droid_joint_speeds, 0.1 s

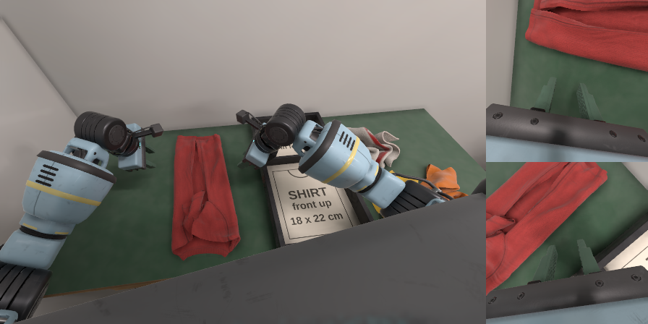R joints 52 29 -43 101 46 -78 -10, 525 -131 884, 34 34 -88, 80 -59 9, 35. L joints 58 16 -36 82 34 -85 -64, 602 137 884, 36 -18 -92, -92 9 -38, 36. Torso joints 483. Base. Head -15 52. Camera 130 -19 1398, 59 -16 -79, -26 -97 0

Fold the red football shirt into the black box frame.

[0.01, 0.01, 0.04, -0.06, 0.00, 0.05, 0.02, 0.68, 0.00, 0.01, 0.00, 0.01, 0.00, 0.00, 0.00, 0.67, 0.000, 0.000, 0.000, 0.00, 0.00, 0.00]
